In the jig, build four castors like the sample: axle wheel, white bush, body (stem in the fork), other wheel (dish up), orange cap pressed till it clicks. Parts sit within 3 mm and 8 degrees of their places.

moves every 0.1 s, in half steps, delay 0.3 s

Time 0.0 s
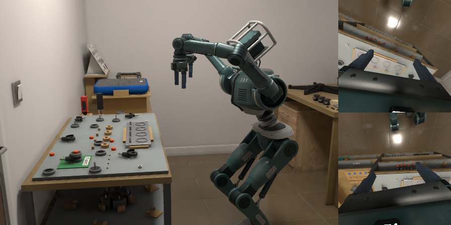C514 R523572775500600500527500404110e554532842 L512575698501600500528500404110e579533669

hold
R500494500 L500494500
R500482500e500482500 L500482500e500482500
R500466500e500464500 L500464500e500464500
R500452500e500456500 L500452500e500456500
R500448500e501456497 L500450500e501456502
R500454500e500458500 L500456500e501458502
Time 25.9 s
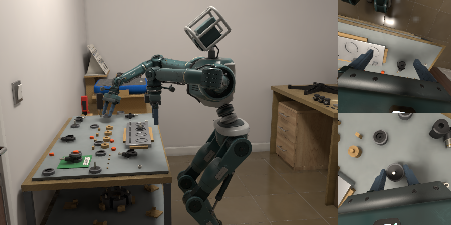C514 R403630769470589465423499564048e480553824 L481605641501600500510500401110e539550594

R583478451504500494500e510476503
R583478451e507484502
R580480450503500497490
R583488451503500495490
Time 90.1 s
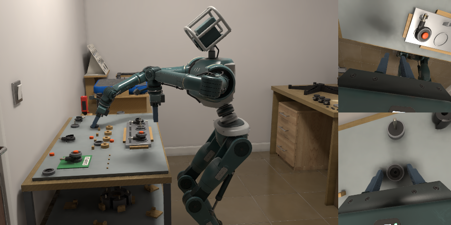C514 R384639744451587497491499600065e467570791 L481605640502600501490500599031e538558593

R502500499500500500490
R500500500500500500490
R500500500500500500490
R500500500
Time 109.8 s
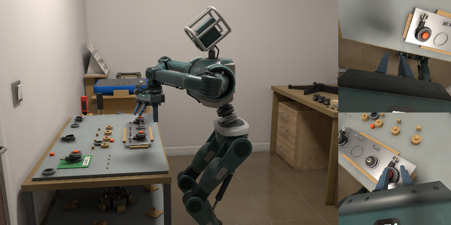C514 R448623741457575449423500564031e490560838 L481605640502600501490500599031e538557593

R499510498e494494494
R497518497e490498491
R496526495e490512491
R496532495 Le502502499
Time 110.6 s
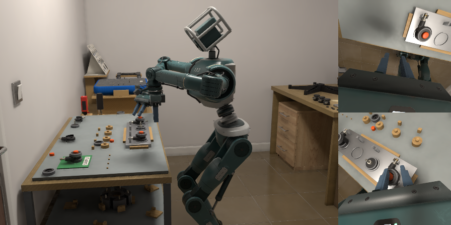C514 R447624739456573447423500564031e489560837 L481605640502600501490499599031e538557593

R504502507
R503504503
hold
hold
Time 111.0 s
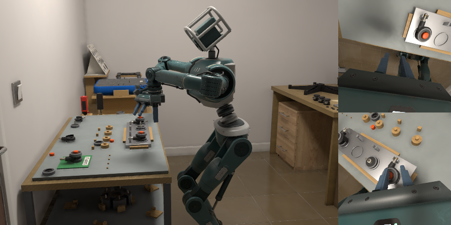C514 R448624740458574448423501564031e490559837 L481605640502600501490500599031e538557593

R506482517504486499500
R511464532507472496500
R514462542507464496500
R516476547508460497500
R518484553508458497500e544520536
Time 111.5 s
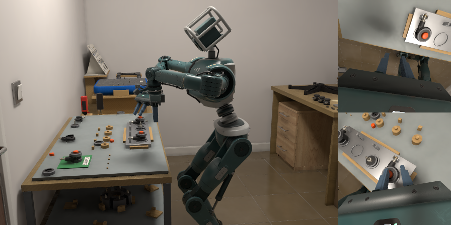C514 R449621743462575447419500558031e494554840 L481605640502600501490500599031e538557593

R522484560509450497500
R526482569511440496500
R526480571512434498500
R528480571515432499500
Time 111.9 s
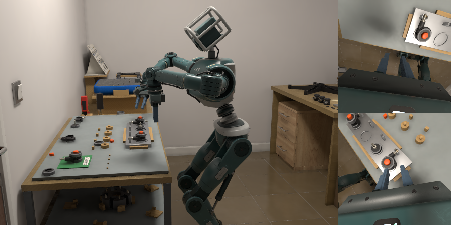C514 R453616754481580442405500532031e503556848 L481605640502600501490499599031e538557593

R526480571515434501500
R525480574514436504500
R526480578513434506500
R528480581513436506500e510490503
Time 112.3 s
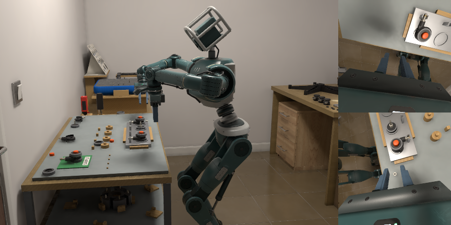C514 R459611770509585448401501483031e507557850 L481605640502600501490500599031e538557593

R526482576513444506500
R522484564510456505500
R514490540505474503500
hold
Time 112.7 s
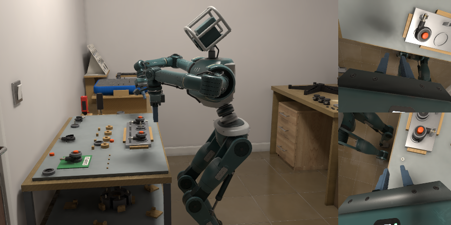C514 R465607786527589464420500441031e510556852 L481605640502600501490500599031e538557593

R501500502
hold
hold
B499499504
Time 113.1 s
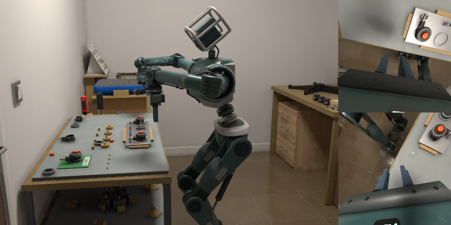C514 R467605793530591470430500429031e512557852 L481605640502600501490500599031e538557593

B498497513
B498495523
B497493533
B496491542
B496490551
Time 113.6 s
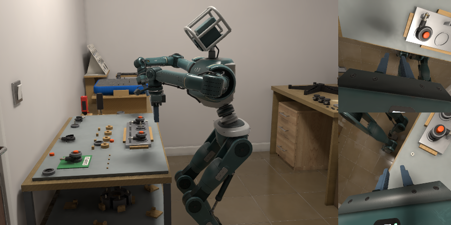C514 R466605792531591472432501427031e507556851 L484605639502600501487500599031e544557594

B496488558
B495486564
B494485569
B494485573
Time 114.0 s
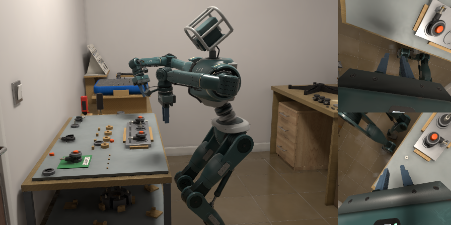C514 R459605782535591476442501418031e490556846 L498605633502600501474500597031e565557597

B494484577
B494484579
B494483579
B494483578
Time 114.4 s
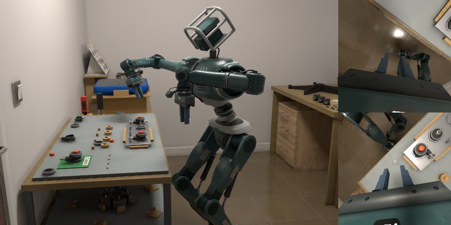C514 R451605765539591484462501408031e467556835 L521605629501600501454499589031e595557608

B494484577
B494485573
B494486568
B495487563
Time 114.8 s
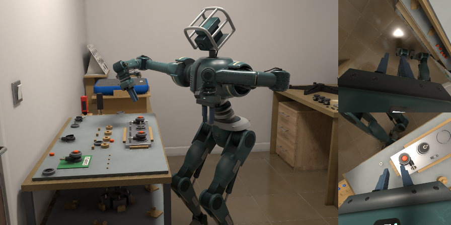C514 R447605745542591494485501401031e446556816 L547605629501600502434499575031e624557627

B496488557
B496489549
B496492540
B497494531
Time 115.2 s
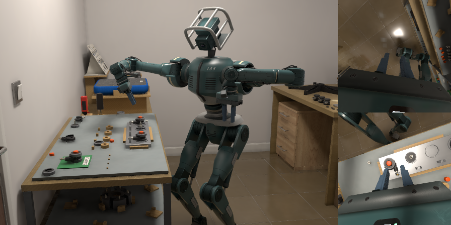C514 R447605728542591503505501400031e432556798 L569605635501600502420499560031e644557647

B498496522
B499497512
hold
hold
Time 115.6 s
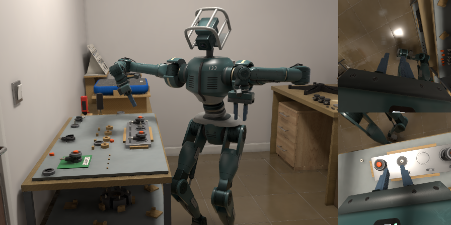C514 R449605718542591508517501401031e426556788 L581605640500600502413499550031e653557659

hold
hold
hold
R471496508501516502535
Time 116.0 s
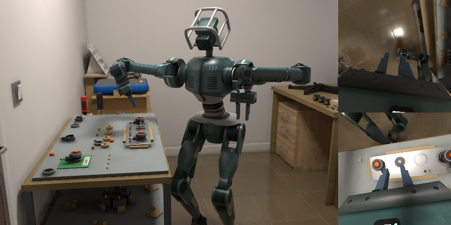C514 R449605717541591508518501402031e426556787 L582605640501600502413500549031e653557660

R439494519499534503500
R416504526499546504500
R406520528502550506500
R401526527502556506500
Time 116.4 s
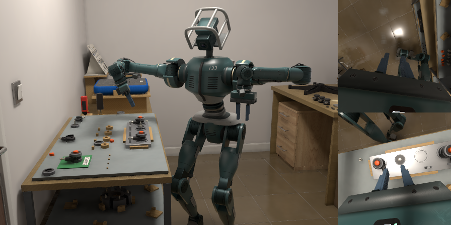C514 R442604719541591503506500400042e427558792 L582605640501600502413499549031e653557660

R400526530502560506500
R398524530502562506500
R398526528502564506500
R398526528504566507500
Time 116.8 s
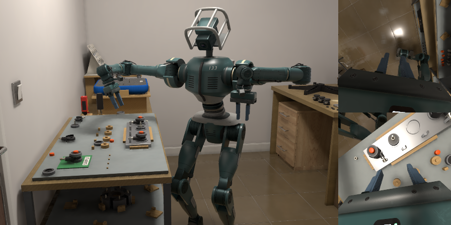C514 R421609726536593488464501407066e429563801 L582605640501600502413499549031e653557660

R396526531504568507500
R396526529504568505500
R396526529506566504500
R398526528506564504500
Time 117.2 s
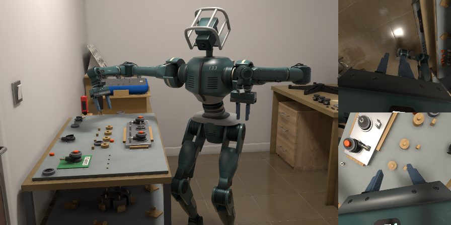C514 R399615733522594476423501436066e431566806 L582605640501600502413500549031e653557660

R396526529506562504500
R396526529505558503500e484486459
R399528526505554503500e483484444
R414532521505544503500e482490441
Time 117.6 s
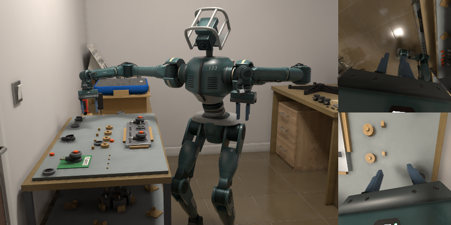C514 R376620740507596473402501480066e430565802 L582605640501600502413500549031e653557660

R434532516503532501500
R463522508503518501500
hold
hold
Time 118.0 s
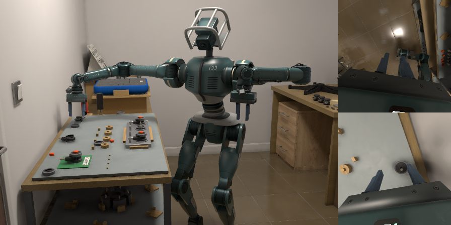C514 R357627746497597475401501514066e426563790 L582605640501600502413500549031e653557660

hold
R500520500
R500538500
R500544500
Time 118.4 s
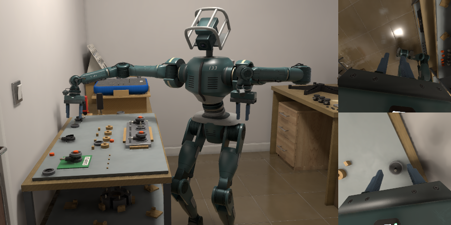C514 R356628746496597476401500516066e426563789 L582605640501600502413500549031e653557660

R500542500
R500534500
R500522500
R500510500
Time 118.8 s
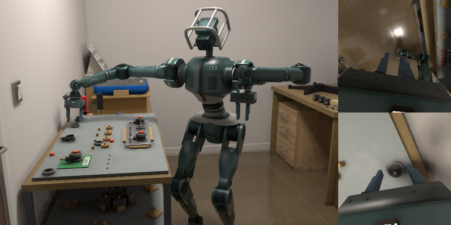C514 R356637746496597476401500516066e425566787 L582605640501600502413500549031e653557660

hold
hold
hold
R500500500500500500460
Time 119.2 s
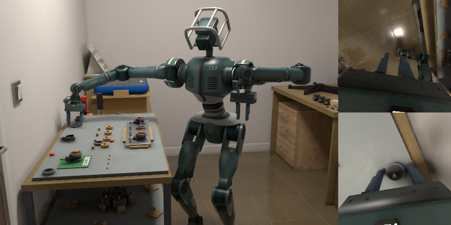C514 R356640746496597476401500516066e425567786 L582605640501600502413500549031e653557660

R500500500500500500460
R500500500500500500460
R500500500500500500460
R500500500500500500460
R500500500500500500490
R500500500500500500490
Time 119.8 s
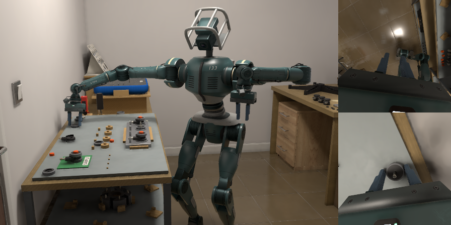C514 R356640746496597476401500516049e425567786 L582605640501600502413500549031e653557660

R500500500500500500490
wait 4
R509478484
R524458466
R544458443502500499500
R558472428504500499500
R566480421504500499500
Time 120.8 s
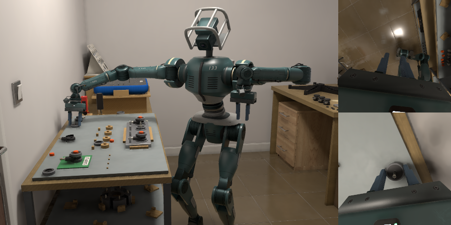C514 R357637744496597476401500516048e426565789 L581605640501600502413500549031e653557660

R570482421
R574482426502500499500e499482490
R577482429504500499500
R581484432504500499500
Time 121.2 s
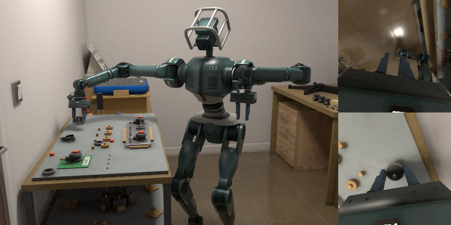C514 R370631728496598479401500516048e426563790 L582605640501600502413500549031e653557660

R584486436504500499500
R586486441504500499500
R589486444504500499500
R592486448504500499500e499482473
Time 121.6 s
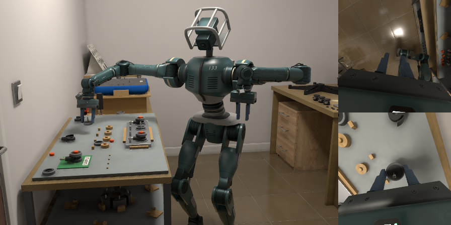C514 R387627712496598481401499516048e425559786 L582605640501600502413500549031e653557660

R594486453504500499500e500478468
R596486459503500497500e500482470
R600486464503500497500e501482466
R601486468504500499500e502480463
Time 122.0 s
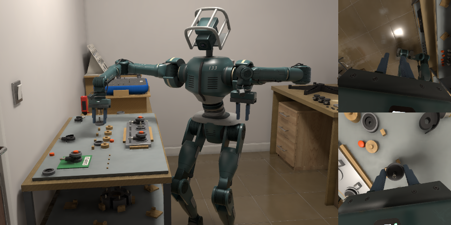C514 R406624700496599484401499517048e425556779 L582605640501600502413500549031e653557660

R603490473e504482461
R602496478504500499500e505482458
R604502482e507482453
R603512486502500499500
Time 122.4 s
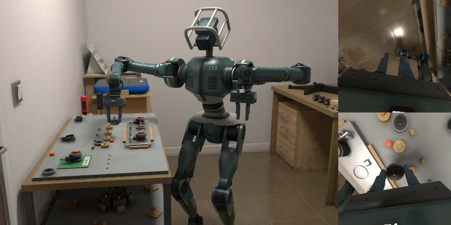C514 R428621692497599486401499517048e425552772 L582605640501600502413500549031e653557660

R598526490504500499500
R566544495
R535554497
R513538500
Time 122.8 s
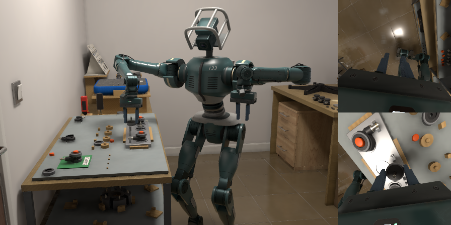C514 R451623688497599488401499517048e427549760 L582605640501600502413500549031e653557660

hold
hold
hold
hold
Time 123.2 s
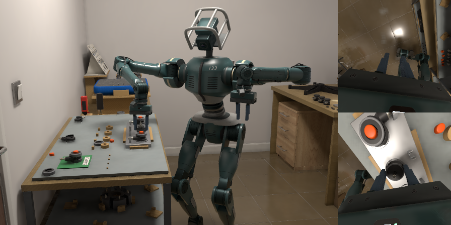C514 R458631687498599489401500517048e428551756 L582605640501600502413500549031e653557660

hold
R498504501
R497510499
R497512499
R500508500
R499506498
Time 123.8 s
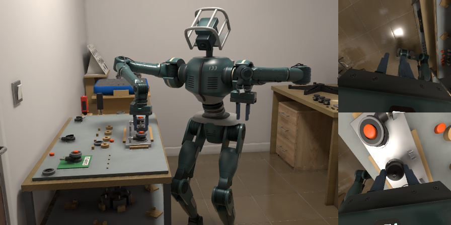C514 R458632687498599489401500517048e427552756 L582605640501600502413500549031e653557660

R499506496496500499500
R499508498484500501500
R499508503474500505500e491504537
R501504502482500504500
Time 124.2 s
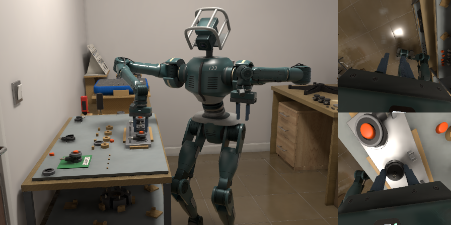C514 R457634687498599489401500517048e427553756 L582605640501600502413500549031e653557660

R500502500494500500500
hold
hold
R500502500500500500516
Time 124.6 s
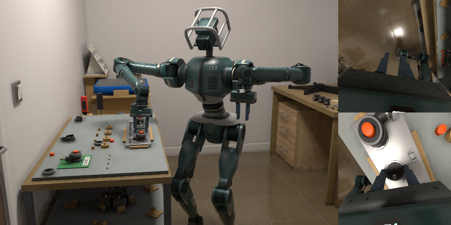C514 R457635687495597476401500517048e426553761 L582605640501600502413500549031e653557660

hold
hold
hold
hold
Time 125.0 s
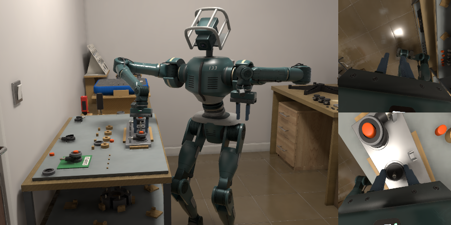C514 R457635687496597476401500517057e426554761 L582605640501600502413500549031e653557660

hold
R500470500
R496442501
R480426503
R459428503
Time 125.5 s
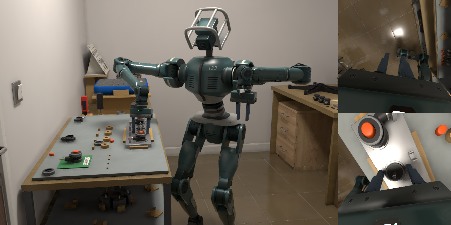C514 R457635687496597476401500517064e426553762 L582605640501600502413500549031e653557660

R430448507
R408474510
R400494515e497510547
R399504520500498500500
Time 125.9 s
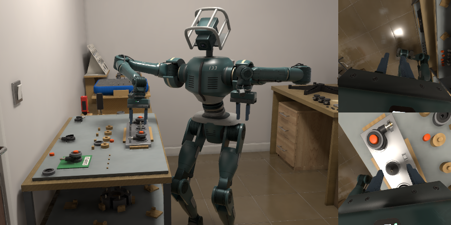C514 R451619688496597475401500517064e426550770 L582605640501600502413500549031e653557660

R400506523
R402508529
R402508533
R405508538
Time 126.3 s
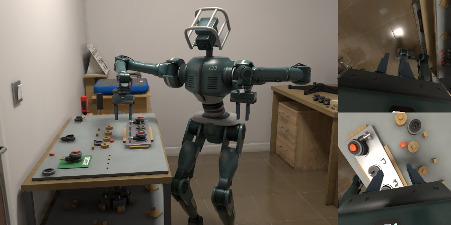C514 R429618692497597476401501516064e425554780 L582605640501600502413499549031e653557660

R407508544
R409508548e503504522
R412508553e503506522
R416506556501498502500e504512524
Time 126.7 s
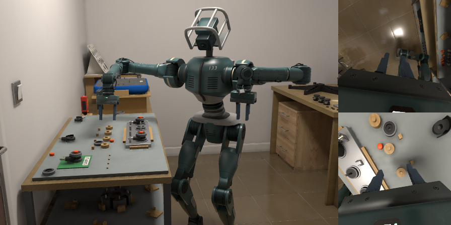C514 R408620700497597476401501516064e426558787 L582605640501600502413500549031e653557660

R420510563e503514522
R423508566e505510521
R428508573
R433506576
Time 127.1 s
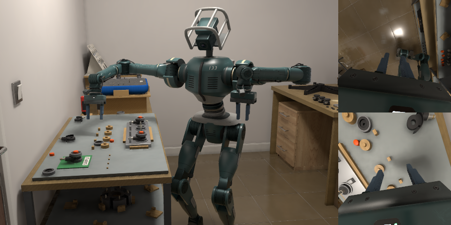C514 R389622712497597476401501515064e426560791 L582605640501600502413500549031e653557660

R437508581
R442508583
R445508586
R450508589
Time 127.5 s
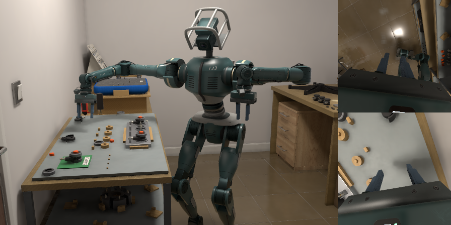C514 R374623729497597476401501515064e428562796 L582605640501600502413499549031e653557660

R454508594500498500500
R458508593
R462512593
R466518592
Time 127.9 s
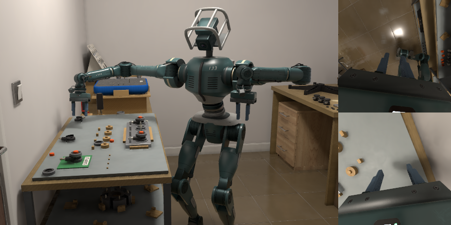C514 R363625749497597476401501514064e429564800 L582605640501600502413500549031e653557660

R473522581
R480522566
R489514535501500502500
hold
